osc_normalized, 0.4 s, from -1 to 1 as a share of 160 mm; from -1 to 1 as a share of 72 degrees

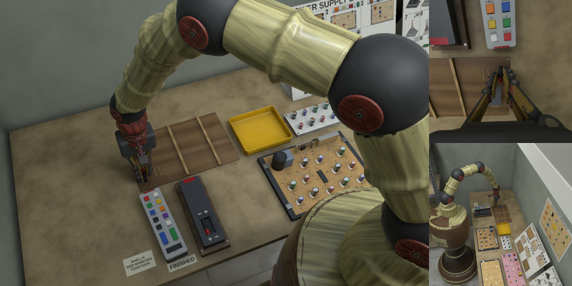R 592 -249 30, 1 0 -100, 82 57 1, 14. Base. Camera 290 287 957, 11 -59 -80, -98 -21 2

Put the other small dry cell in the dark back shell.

[0.004, 0.001, -0.015, -0.005, 0.000, -0.007, 0.80, 0.000, 0.000, 0.000]
